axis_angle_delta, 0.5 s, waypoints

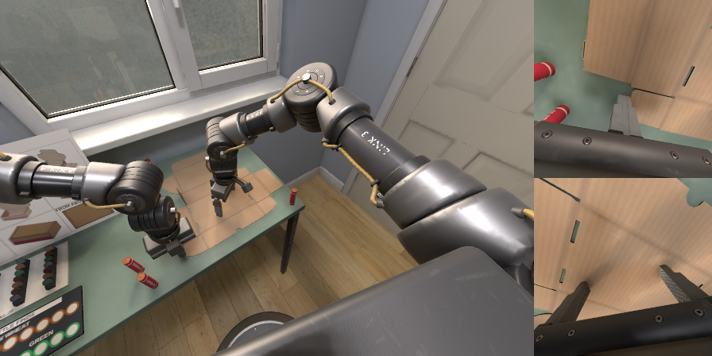R 558 -16 816, 7 10 -99, -84 55 0, 110. L 414 147 812, -1 4 -100, 29 -96 -4, 0. Base. Camera 121 -25 1385, 64 -22 -74, -32 -95 0

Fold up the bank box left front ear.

right position: 0.1 -0.1 -1.4; rotation: -0.69 0.53 0.49 0.4; gripper: 11.0
left position: 0.4 -0.5 0.7; rotation: -0.98 0.17 0.04 0.5
base: 0.0 0.0 0.0
